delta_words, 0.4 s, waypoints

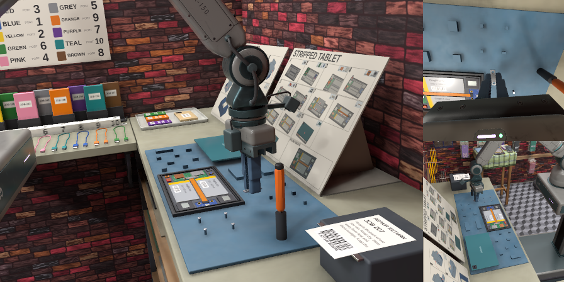R 54 304 734, 1 100 0, 39 0 -92, 10. Base. Camera 359, -2 28 96, 100 8 0

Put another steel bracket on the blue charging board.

R left 79 down 5 away 32 cw 6 close 3 B500500500
